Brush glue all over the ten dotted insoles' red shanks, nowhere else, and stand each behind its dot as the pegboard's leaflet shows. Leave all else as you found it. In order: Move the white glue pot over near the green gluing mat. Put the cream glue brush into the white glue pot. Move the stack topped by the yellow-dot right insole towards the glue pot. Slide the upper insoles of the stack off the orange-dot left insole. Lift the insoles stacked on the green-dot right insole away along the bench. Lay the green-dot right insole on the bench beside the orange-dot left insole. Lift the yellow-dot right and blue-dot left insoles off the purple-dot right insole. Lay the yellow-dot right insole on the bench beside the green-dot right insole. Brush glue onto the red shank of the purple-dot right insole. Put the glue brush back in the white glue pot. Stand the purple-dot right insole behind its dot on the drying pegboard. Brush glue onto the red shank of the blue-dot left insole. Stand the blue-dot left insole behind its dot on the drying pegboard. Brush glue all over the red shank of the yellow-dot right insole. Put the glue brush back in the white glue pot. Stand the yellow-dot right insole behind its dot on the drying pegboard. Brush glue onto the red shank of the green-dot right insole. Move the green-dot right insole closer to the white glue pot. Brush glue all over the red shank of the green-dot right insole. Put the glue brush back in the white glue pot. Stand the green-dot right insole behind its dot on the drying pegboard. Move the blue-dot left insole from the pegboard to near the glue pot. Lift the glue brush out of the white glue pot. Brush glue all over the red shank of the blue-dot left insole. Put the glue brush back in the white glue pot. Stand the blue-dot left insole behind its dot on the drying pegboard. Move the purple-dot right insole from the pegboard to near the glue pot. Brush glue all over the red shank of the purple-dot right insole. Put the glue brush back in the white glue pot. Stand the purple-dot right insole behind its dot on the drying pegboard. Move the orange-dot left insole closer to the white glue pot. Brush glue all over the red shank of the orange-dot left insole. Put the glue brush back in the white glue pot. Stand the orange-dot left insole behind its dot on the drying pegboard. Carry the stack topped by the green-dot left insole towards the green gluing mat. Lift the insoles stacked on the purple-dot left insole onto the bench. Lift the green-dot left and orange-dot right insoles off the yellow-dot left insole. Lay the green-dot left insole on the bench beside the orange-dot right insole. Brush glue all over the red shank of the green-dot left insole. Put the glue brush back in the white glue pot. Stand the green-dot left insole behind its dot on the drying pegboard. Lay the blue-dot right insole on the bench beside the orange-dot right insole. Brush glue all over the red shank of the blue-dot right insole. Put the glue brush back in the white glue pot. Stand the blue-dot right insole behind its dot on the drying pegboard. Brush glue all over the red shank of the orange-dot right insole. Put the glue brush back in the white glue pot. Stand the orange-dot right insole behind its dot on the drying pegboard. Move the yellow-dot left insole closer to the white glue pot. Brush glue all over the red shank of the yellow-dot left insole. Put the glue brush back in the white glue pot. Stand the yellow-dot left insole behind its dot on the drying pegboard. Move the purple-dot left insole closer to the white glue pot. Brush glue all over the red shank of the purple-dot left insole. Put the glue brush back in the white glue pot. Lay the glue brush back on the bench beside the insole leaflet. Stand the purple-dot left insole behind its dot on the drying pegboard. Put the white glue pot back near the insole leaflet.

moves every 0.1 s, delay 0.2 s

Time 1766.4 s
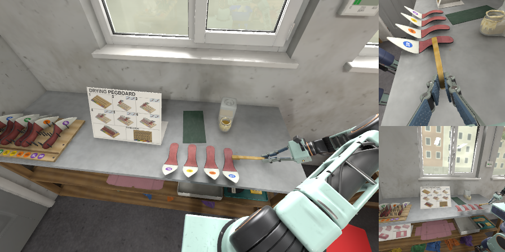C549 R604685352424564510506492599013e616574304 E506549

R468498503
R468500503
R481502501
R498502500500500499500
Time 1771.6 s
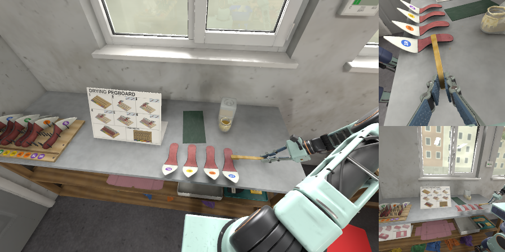C549 R601684352429570510506492599013e613568304 E506549

R481502501
R498502500500500500500
R515501499
R528501498
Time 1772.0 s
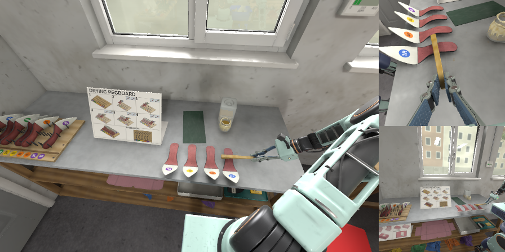C549 R590684352430571510506492600013e610562306 E506549

R534500497500500499500
R530500497
R505498499
R478497502
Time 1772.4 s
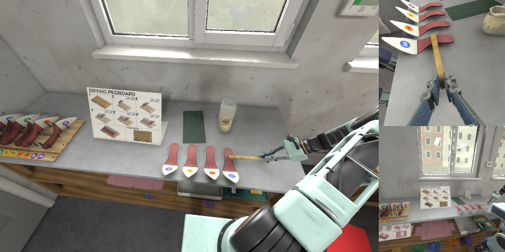C549 R602685352430571510506492599013e612566305 E506549

R465498504
R467500502
R481501501
R498502500500500500500
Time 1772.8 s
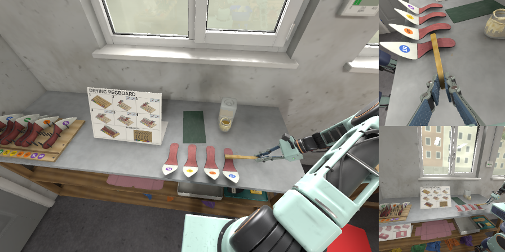C549 R593684352431572510506492599013e610562306 E506549

R515501499
R527501498
R531500498500500499500
R529500498
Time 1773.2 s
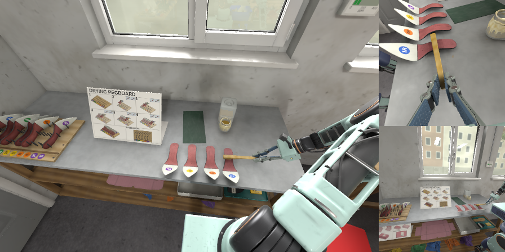C549 R594685352431572510506492600013e610562306 E506549

R517500498
R506501499
hold
hold
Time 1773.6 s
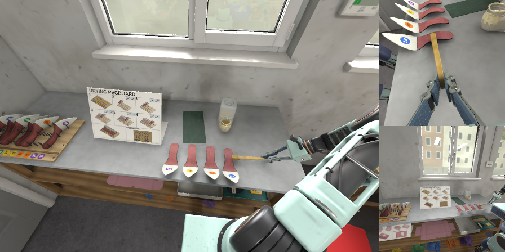C549 R604685352431572510505492600013e612566305 E506549

R487498501
R474497502
R467498503
R468500503
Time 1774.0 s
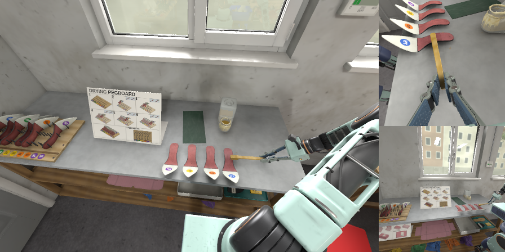C549 R600684352432572510506492599013e612565305 E506549

R481502502500500500500
R498502500
R515501498500500500500
R528500498
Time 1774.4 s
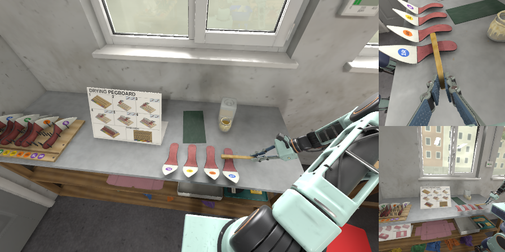C549 R590684352432573510506492599013e608560307 E506549

R534500498500500499500
R530500497
R506498499e503500496
R478497502
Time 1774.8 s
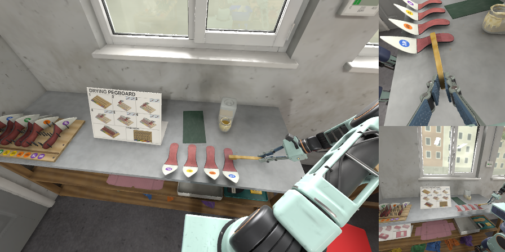C549 R602685352433573510505492600013e611564306 E506549

R464498503
R466500503
R480502502500500500500
R497502500
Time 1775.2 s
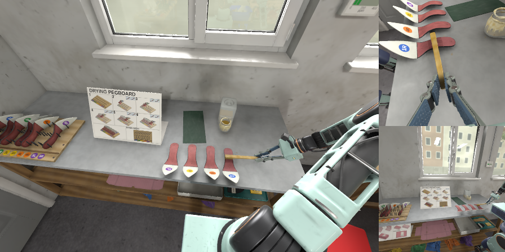C549 R595684352433574510506492599013e610561305 E506549

R515501499500500500500
R528500498
R535500497500500499500
R531500497
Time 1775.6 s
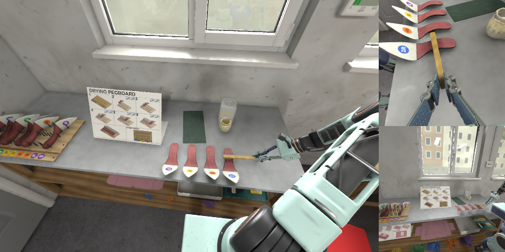C549 R594685352433574510506492599013e609560306 E506549

R505498499
R478497502
R464498504
R465501503
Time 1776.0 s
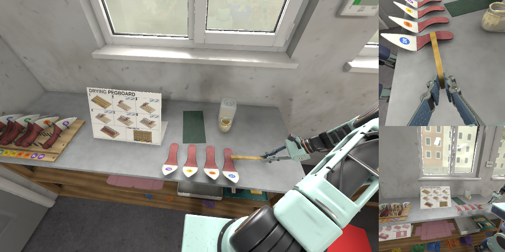C549 R602684352434574510506491599013e611563305 E506549

R481502501
R498502500500500500500
R516501499
R528500498
